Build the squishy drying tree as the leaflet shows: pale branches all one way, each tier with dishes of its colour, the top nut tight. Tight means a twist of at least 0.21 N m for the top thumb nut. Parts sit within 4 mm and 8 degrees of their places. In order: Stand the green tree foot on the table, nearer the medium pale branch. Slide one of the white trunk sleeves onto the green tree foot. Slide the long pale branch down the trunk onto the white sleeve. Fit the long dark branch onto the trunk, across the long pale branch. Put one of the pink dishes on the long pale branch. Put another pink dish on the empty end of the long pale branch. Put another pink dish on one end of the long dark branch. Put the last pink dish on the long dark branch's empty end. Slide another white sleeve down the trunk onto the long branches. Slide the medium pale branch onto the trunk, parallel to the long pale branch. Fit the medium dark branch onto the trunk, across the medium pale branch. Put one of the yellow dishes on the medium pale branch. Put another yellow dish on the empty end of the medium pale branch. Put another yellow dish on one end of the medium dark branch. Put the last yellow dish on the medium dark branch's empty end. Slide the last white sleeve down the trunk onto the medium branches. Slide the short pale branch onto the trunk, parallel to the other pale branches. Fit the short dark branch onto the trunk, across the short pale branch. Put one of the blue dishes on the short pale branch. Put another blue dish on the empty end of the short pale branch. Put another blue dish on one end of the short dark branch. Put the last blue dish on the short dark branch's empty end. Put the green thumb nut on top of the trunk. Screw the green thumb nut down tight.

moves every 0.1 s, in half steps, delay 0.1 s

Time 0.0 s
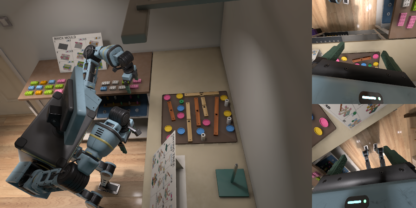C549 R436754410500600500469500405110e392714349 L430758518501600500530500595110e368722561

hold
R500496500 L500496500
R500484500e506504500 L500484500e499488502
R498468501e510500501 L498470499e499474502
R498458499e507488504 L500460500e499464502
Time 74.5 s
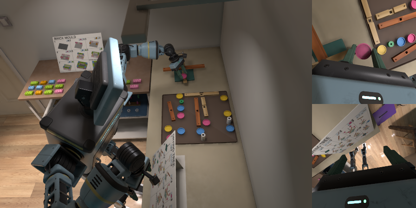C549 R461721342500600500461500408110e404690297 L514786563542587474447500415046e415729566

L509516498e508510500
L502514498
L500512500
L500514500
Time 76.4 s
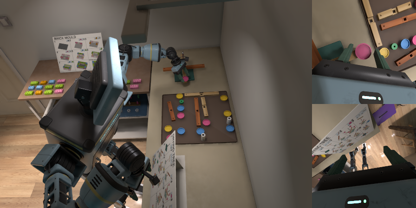C549 R461721342500600500461500408110e404690297 L516793563542587474448500415062e418730566

hold
L493488503
L487474505
L482466500
L480468486500504500500
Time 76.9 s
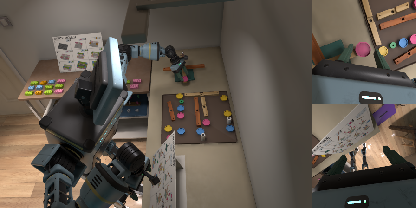C549 R461721342500600500461500408110e404690297 L514789563542587474448500415062e417729566

L484478450500512500500e484504499
L488490418500520500500
L494502397500526500500
L496510389498528500495e518494502
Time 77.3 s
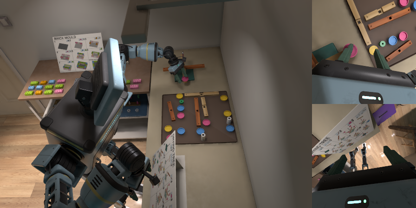C549 R461721342500600500461500408110e404691297 L511785551540587470439501421062e413729565

L497520385498528500500e526500501
L498522387498530500500e535502501
L496528389498532500500e545502499
L493528393498532500500e549500498
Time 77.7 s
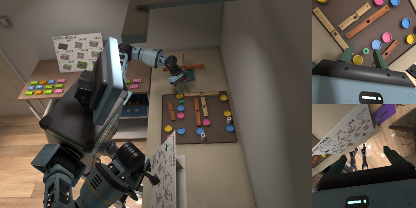C549 R461721342500600500461500408110e404690297 L511789526532587462423500436057e418728566

L486532399500530500500
L482528407498528500500
L477528424498526502500
L475524442500520500500
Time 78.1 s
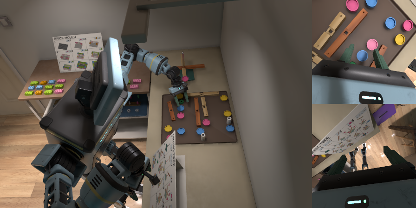C549 R461721342500600500461500408110e404690297 L508796504523586455411500455057e429727565

L479516461500514500500
L484512476500508500500
L492506488500504500500
L497502495
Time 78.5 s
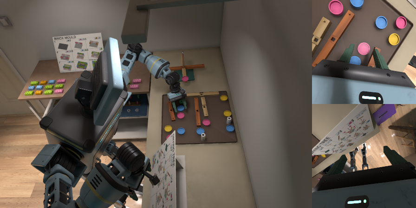C549 R461721342500600500461500408110e404690297 L504800497518587454407500464057e434726564

hold
hold
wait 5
L500514498
L501528496
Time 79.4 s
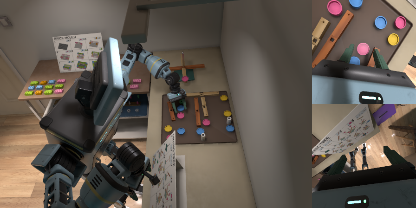C549 R461721342500600500461500408110e404690297 L504800496518587453407500464057e434726564

L501534496
L502532498
L500522500
L500510500
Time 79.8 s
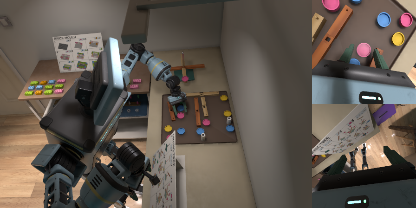C549 R461721342500600500461500408110e404690297 L504807496518587453407500464057e438726563

L500502500
hold
L500500500
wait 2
L500504500
L500508500
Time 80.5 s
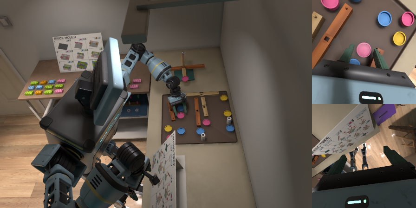C549 R461721342500600500461500408110e404690297 L504808496518587453407500464057e439726563

L500510500
L500510500
L500512500
L498512500
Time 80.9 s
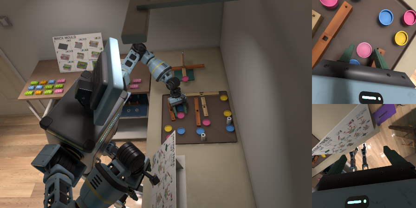C549 R461721342500600500461500408110e404690297 L504810496518587453407500464057e440726563

L498512500
L500510500
L500510500
L500510500
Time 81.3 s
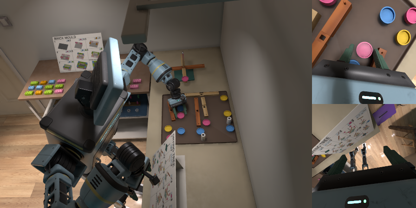C549 R461721342500600500461500408110e404690297 L504812495518587453407500464057e441726562

hold
L500504500
hold
hold
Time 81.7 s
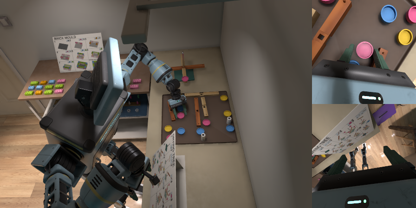C549 R461721342500600500461500408110e404690297 L504814495518587453407500464057e442726562

hold
L500500500500500500482
hold
hold
hold
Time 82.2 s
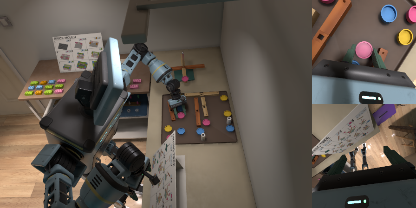C549 R461721342500600500461500408110e404690297 L504814495518587453407500464047e442726562

hold
L500500500500500500492
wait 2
L500486500
L500472502
L500462510500496500500
L500456522500490500500
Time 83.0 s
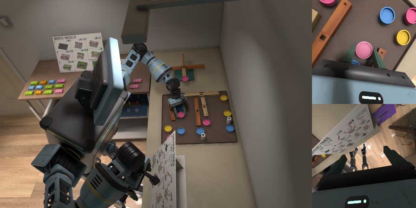C549 R461721342500600500461500408110e404690297 L504811496518587454407500464047e440726563

L499454547500478500500
L498456571500468500500
L495458585500464500500e414502509
L494462589500462500500
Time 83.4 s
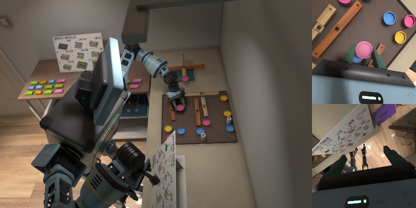C549 R461721342500600500461500408110e404690297 L503801506525587457413500450047e428724565

L494468591500462500500
L492472592500462500500
L491474594500462500500e436494495
L491476596502462502500e446502493
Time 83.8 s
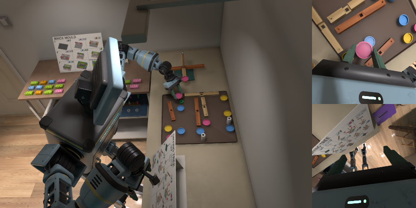C549 R461721342500600500461500408110e404690297 L502793526537586465431500428047e411724566

L491478596502460500500
L491480596500460500500
L491482596500462500500
L490486598502462500500e471496494
